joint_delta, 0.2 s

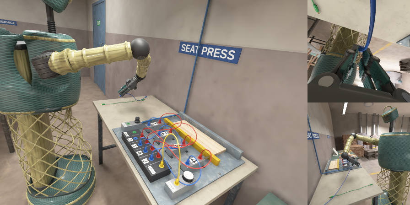R joints 109 15 56 103 -34 -87 50, 507 31 199, -73 -19 -66, 26 -96 -1, 14. Torso joints 718. Base. Camera 369 -1215 649, 31 87 -38, 95 -29 12

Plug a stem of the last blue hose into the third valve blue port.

R527543490509466487479486 B500500500
